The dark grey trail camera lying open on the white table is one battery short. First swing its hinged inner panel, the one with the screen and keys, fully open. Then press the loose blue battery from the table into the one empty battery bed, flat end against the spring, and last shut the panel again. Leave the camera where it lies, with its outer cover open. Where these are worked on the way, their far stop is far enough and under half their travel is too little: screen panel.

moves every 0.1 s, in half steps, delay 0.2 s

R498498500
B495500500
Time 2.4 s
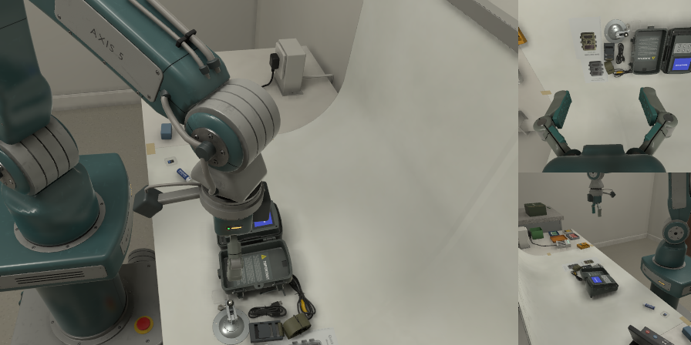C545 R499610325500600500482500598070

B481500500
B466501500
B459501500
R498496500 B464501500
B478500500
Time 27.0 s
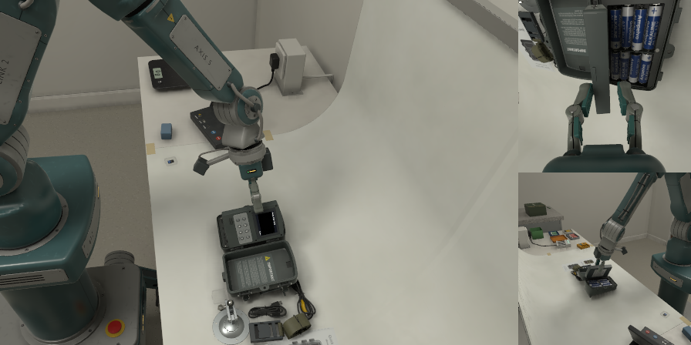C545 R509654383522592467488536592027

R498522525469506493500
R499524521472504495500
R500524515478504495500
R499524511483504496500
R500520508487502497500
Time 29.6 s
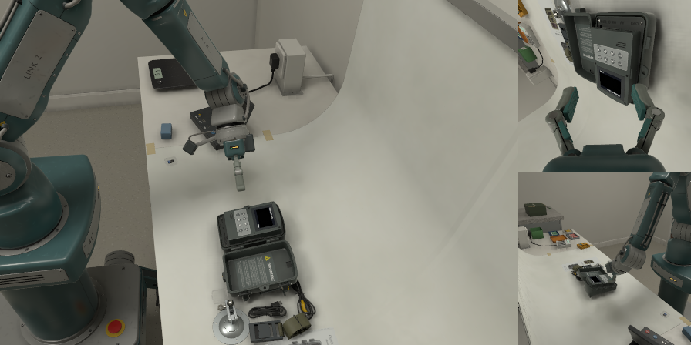C545 R500655394520570432498570571061

R478474487499504504500
R488486493
hold
hold
R500496498
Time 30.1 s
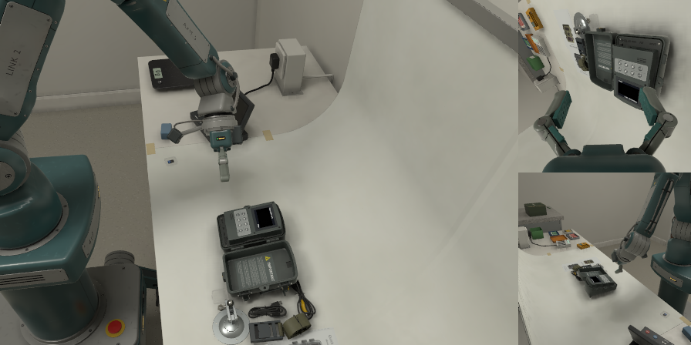C545 R493648391515571431498570572070

hold
hold
hold
R499496496
hold
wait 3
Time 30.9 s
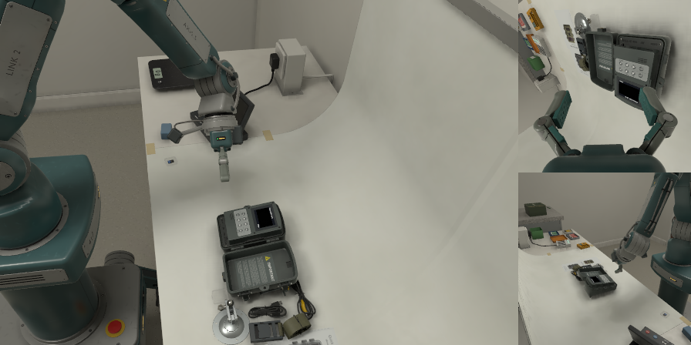C545 R493648391515571431498570571070

hold
hold
hold
hold
hold
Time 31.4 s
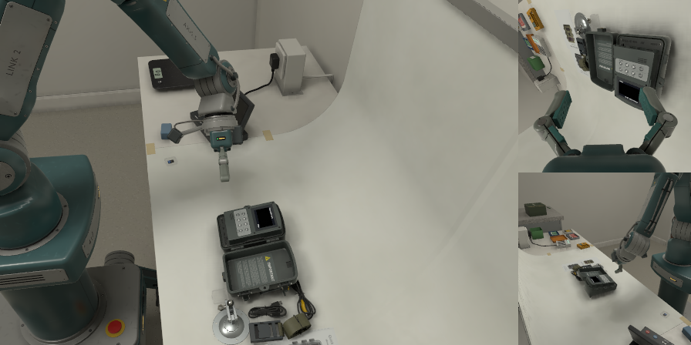C545 R493648391515571431498570571070

hold
hold
hold
hold
hold
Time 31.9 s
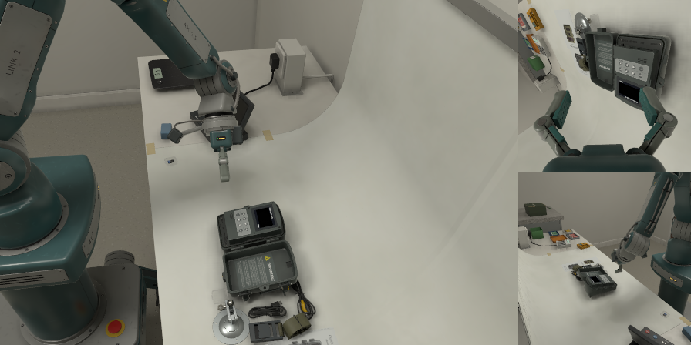C545 R493648391515571431498570571070

done
